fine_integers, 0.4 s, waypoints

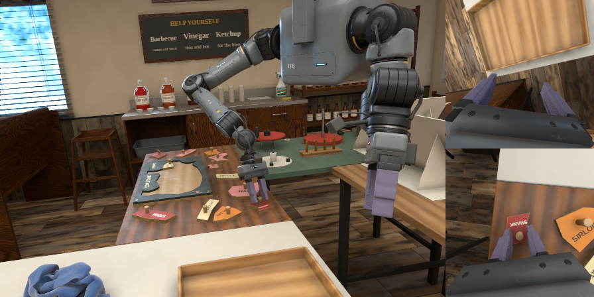R 290 -34 36, 5 37 -93, 99 -14 0, 32. L 434 468 233, 34 13 -93, -73 -59 -35, 94. Base. Camera 911 740 487, -51 -82 -26, -83 55 -7
29041,-3423,3573,-21561,-18785,-4193,3237,43355,46791,23318,-25525,12565,-3688,9400,0,0,0

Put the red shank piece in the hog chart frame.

29041,-3423,3173,-21588,-18804,-4130,37,43336,46768,23312,-25523,12566,-3685,9400,3,-3,2
